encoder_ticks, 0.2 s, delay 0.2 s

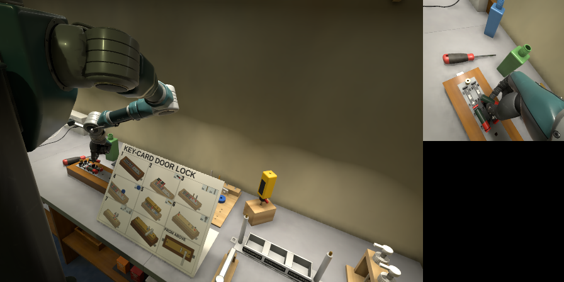R joints 64 19 -104 84 -142 56 -82, 516 56 89, -21 21 -96, 97 -11 -23, 1, tips 15 36 124, 16 59 126, 7 44 63, -10 42 56, -22 42 51. Torso joints 905. Base. Camera -395 -277 637, 88 -21 -42, -18 -98 11
2772,2267,860,3008,437,2685,1114,1,15,36,124,16,59,126,7,44,63,-10,42,56,-22,42,51,905,0,0,2048

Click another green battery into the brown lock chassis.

2762,2167,867,2955,396,2873,1264,0,16,46,122,18,50,123,7,45,63,-11,42,56,-22,42,51,905,0,0,2048
